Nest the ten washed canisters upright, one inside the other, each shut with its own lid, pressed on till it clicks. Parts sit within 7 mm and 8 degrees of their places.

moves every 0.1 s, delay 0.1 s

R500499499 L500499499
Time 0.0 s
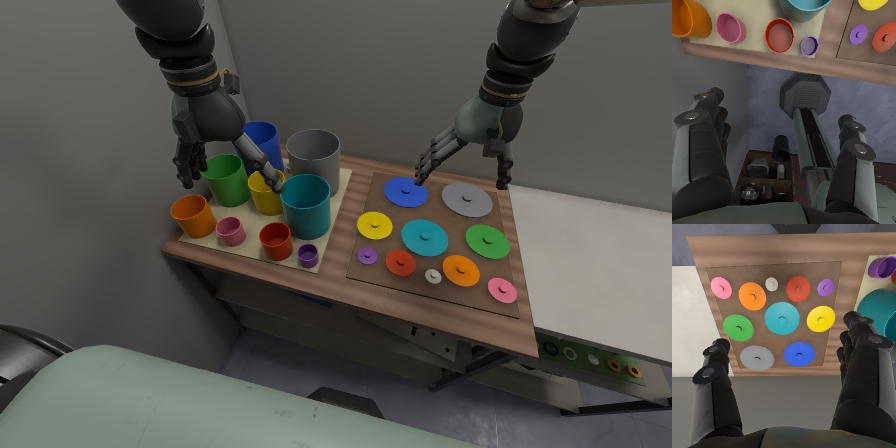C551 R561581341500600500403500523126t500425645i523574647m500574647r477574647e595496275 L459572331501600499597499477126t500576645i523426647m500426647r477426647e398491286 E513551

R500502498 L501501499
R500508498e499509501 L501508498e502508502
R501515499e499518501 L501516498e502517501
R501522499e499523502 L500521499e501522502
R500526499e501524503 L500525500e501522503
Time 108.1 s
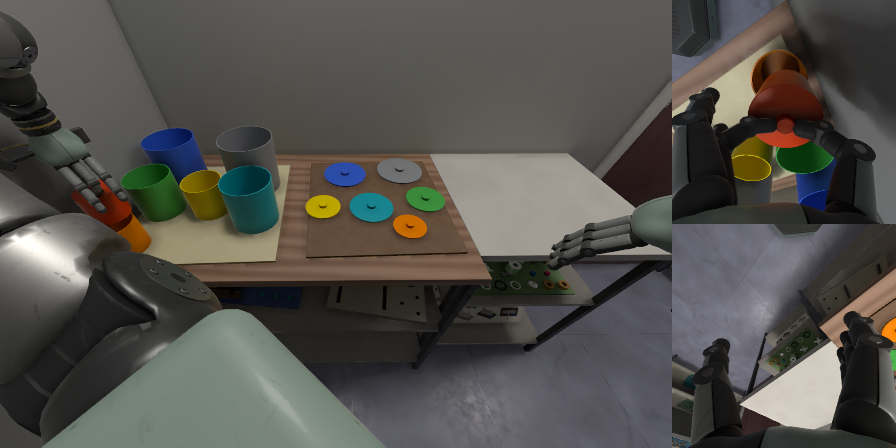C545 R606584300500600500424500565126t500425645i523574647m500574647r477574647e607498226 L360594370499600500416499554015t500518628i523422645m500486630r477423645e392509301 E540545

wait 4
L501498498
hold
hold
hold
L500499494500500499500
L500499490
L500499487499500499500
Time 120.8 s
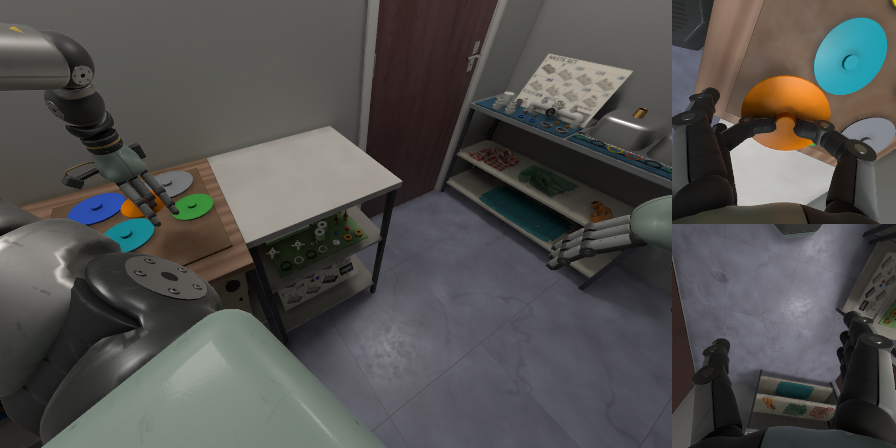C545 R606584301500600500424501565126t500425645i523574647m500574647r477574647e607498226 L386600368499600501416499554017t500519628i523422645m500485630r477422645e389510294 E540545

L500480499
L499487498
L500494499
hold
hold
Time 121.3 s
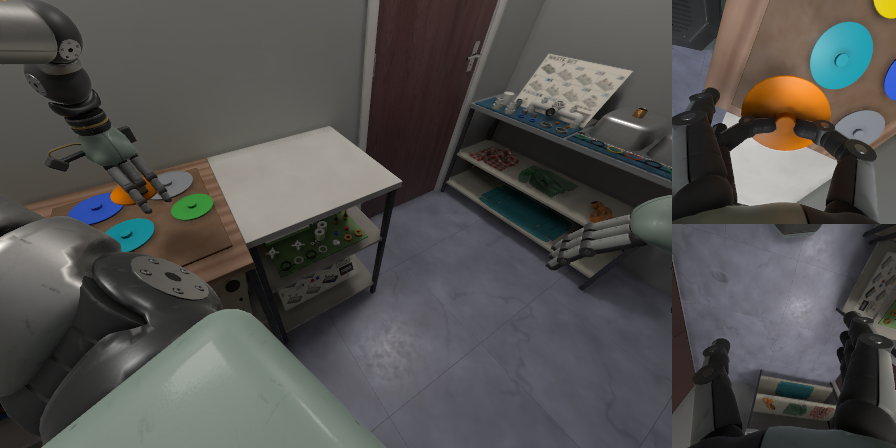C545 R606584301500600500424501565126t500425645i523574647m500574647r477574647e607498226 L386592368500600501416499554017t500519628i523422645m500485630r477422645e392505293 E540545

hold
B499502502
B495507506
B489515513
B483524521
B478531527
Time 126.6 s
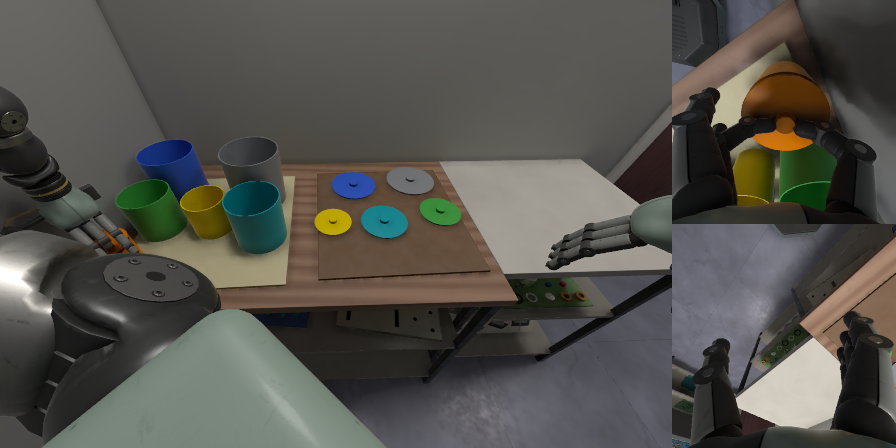C545 R606584301500600500424500565126t500425645i523574647m500574647r477574647e607498226 L368613345500600500415500553017t500519628i523422645m500485630r477422645e384511277 E540545

L500506499
L500503499
hold
hold
R499499499
hold
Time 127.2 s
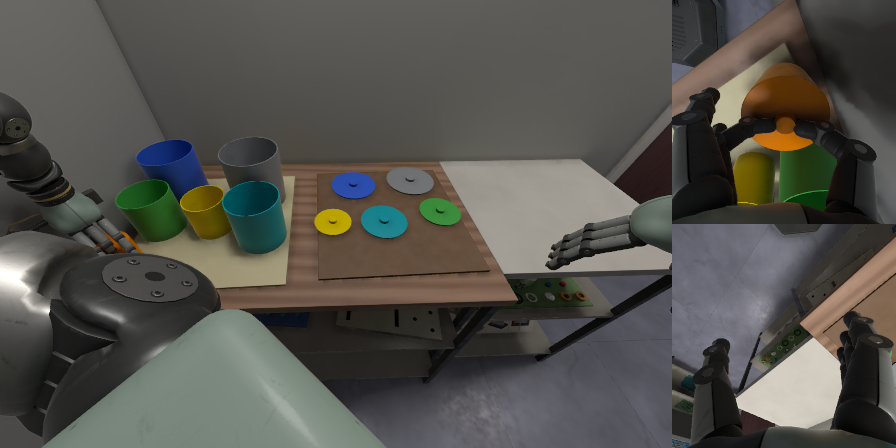C545 R606584301500600500424500565126t500425645i523574647m500574647r477574647e607498227 L368615345500600500415500552017t500519628i523422645m500485630r477422645e383513277 E540545

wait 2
L500504499
L500506499
L501510498
L501514499
L500517499t500486494m500522488
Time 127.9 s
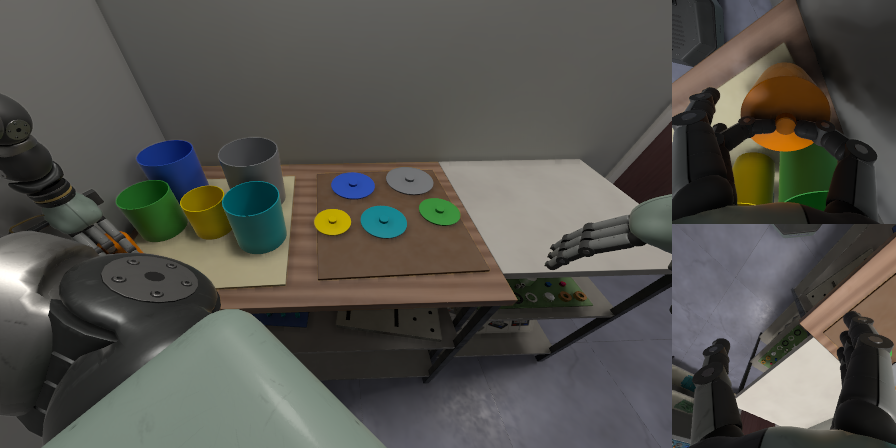C545 R606584301500600500424500565126t500425645i523574647m500574647r477574647e606498227 L367616346499600501415499552018t500520627i523422645m500485628r477422645e382513278 E540545

L500520499
L500522499
L500523499
L500523499
hold
Lt500486496m500521491
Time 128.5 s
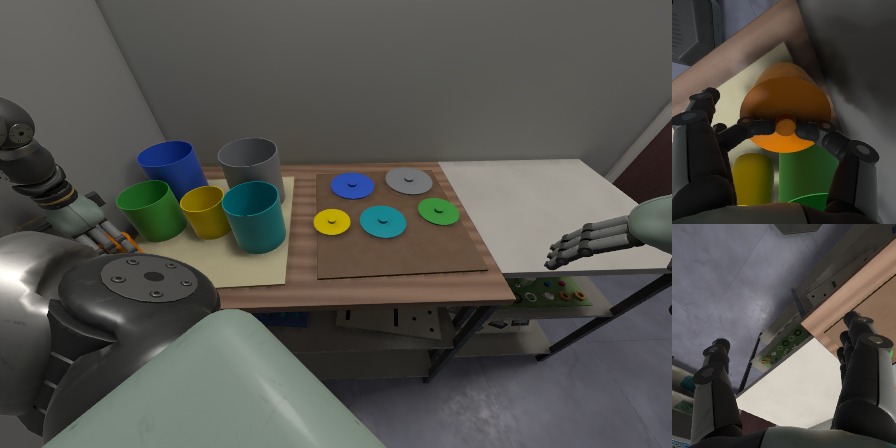C545 R606584301500600500424500565126t500425645i523574647m500574647r477574647e605498228 L367617346499600502415498552018t500520625i523422645m500484626r477422645e381514279 E540545

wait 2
L500507498
L501492499
L501481500499501499500
L503470500500502500500m500522486e505489496
L505460500
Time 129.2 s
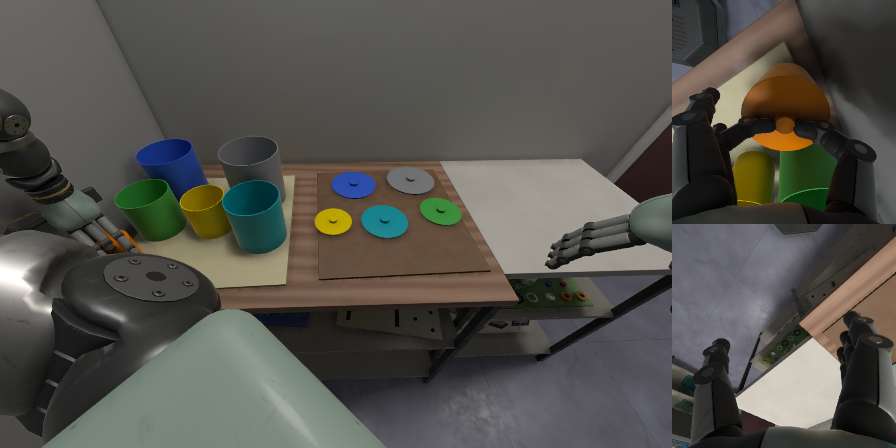C545 R606583301500600499424501565126t500425645i523574647m500574647r477574647e607498226 L369613345500600500415500553017t500519628i523422645m500485630r477422645e385511276 E540545

L506453502501502500500
L508450505500504500500
L510450509500505500500
L514454513500507500500
L519460516500509500500
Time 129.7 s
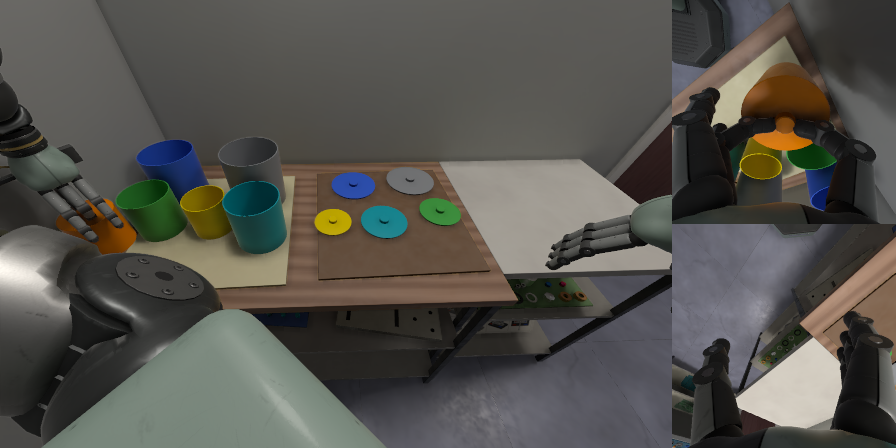C545 R606584301500600500424500565126t500425645i523574647m500574647r477574647e607498226 L372589348499600501419499558017t500519628i523422645m500485630r477422645e391501276 E540545

L525470521500511500500
L530479525500514500500
L534490529500516499500
L537497533500518499500
L539505534501518500500
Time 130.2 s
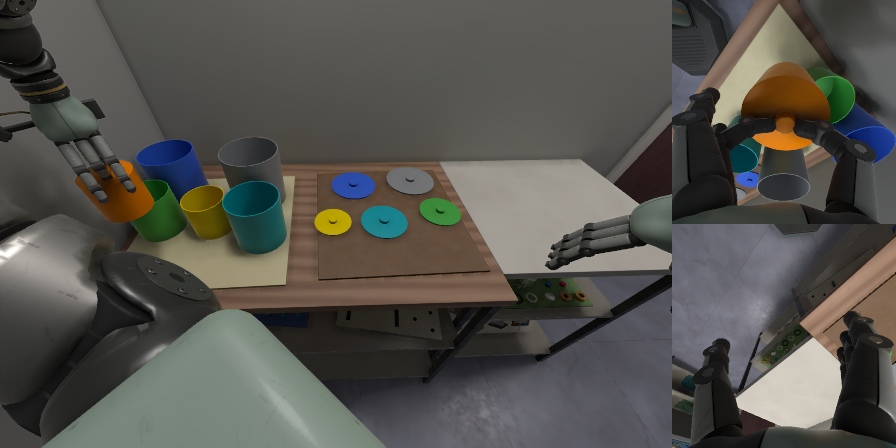C545 R606584301500600500424501565126t500425645i523574647m500574647r477574647e607498226 L387575361500600500435500576017t500519628i523422645m500485630r477422645e400493286 E540545

L539510533501518500500
L536512530501517500500
L531512527501515500500
L525511521500512499500
L520510515500509499500
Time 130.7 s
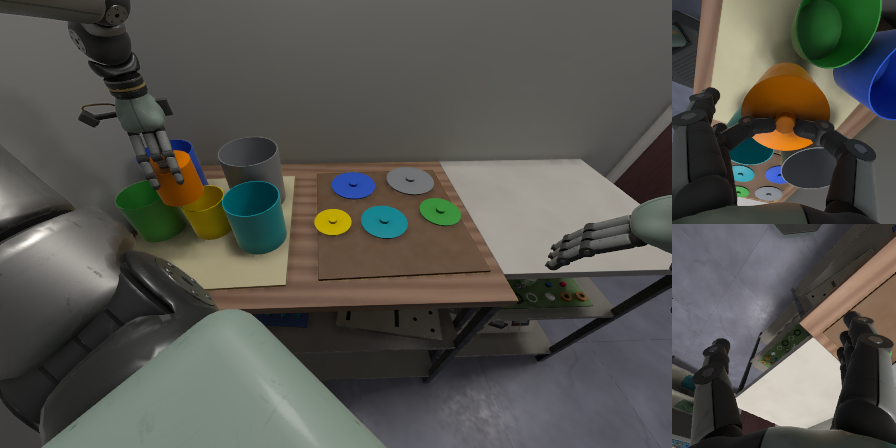C545 R606584300500600499424501565126t500425645i523574647m500574647r477574647e607498226 L407581379500600500463499593017t500519628i523422645m500485630r477422645e406494303 E540545

L513507510501506500500
L507503505501503500500
L504501501
L501499499
Lm500523484
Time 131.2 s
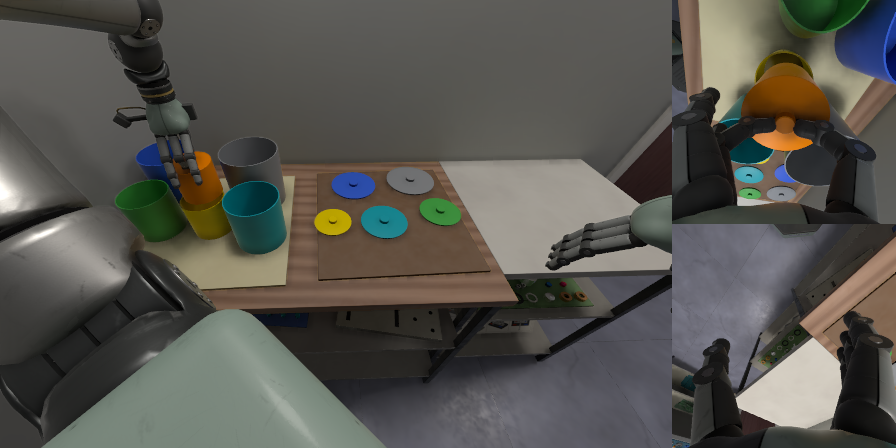C545 R606584300500600500424501565126t500425645i523574647m500574647r477574647e607498226 L414585385500600500472500596017t500519628i523422645m500485630r477422645e408496309 E540545

hold
hold
hold
hold
L498499496
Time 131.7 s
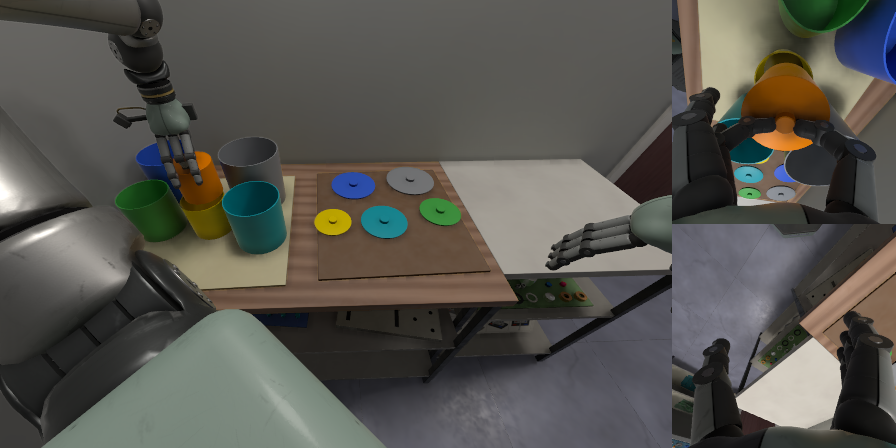C545 R606584300500600500424501565126t500425645i523574647m500574647r477574647e607498226 L413585385500600500472500596017t500519628i523422645m500485630r477422645e408496309 E540545

L496501495
L496503495
L497505495499501500500
L498508496
L499513498500500500500
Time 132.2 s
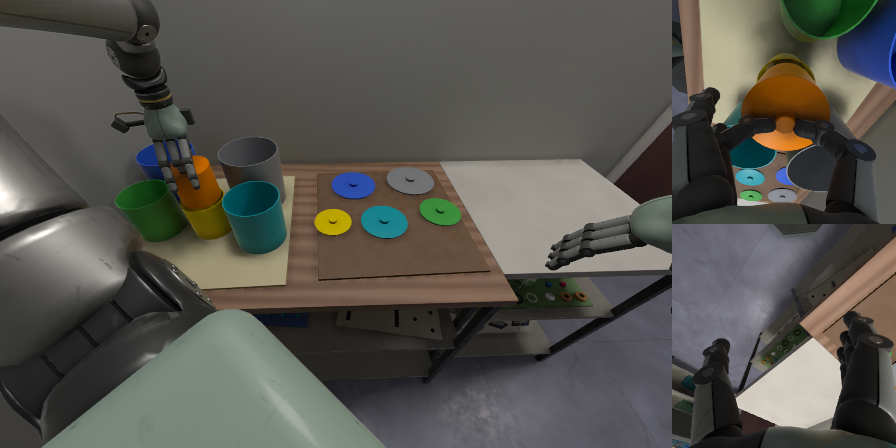C545 R606584300500600500424500565126t500425645i523574647m500574647r477574647e607498226 L412588384500600499473501596017t500519628i523422645m500485630r477422645e407497308 E540545

L500521499
L500530499
L500537499
L501540500
L501535499
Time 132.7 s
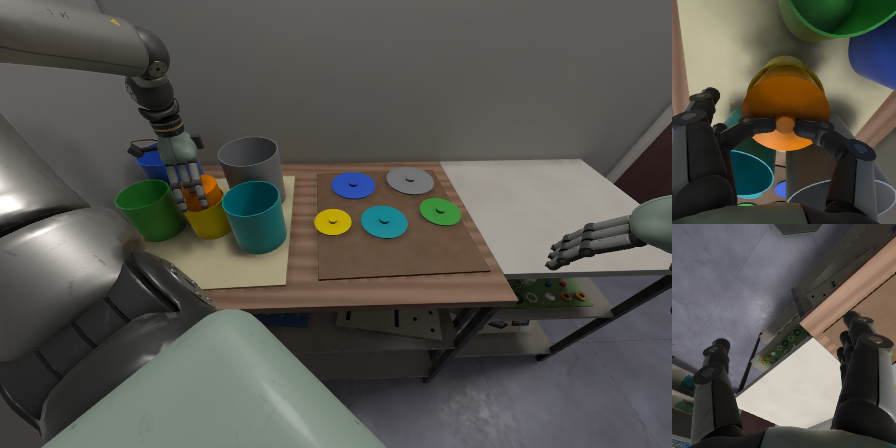C545 R606584300500600500424500565126t500425645i523574647m500574647r477574647e607498226 L411604384501600499472501596017t500519628i523422645m500485630r477422645e402504312 E540545

L500527498t500490495m500518488
L501515499t500497499m500507497
L501507498t500501500m500500501
Lm500499500
Lt500501500
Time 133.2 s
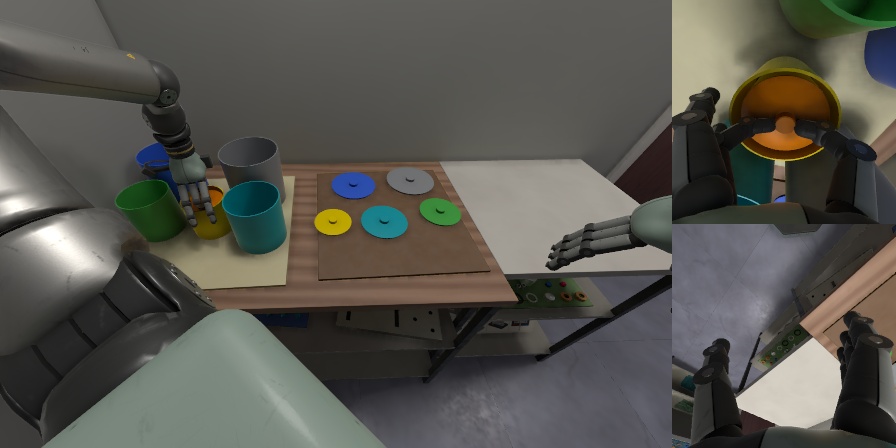C545 R606584300500600500424500565126t500425645i523574647m500574647r477574647e607498226 L412615384500600500472500596019t500520628i523422645m500484630r477422645e400511316 E540545

Lt500501500m500499500
Lt500503500m500497500
Lt500506500i500492496m500493500r500492496
Lt500506501i500486492m500492501r500486492
Lt500506501i500486492m500492501r500483490
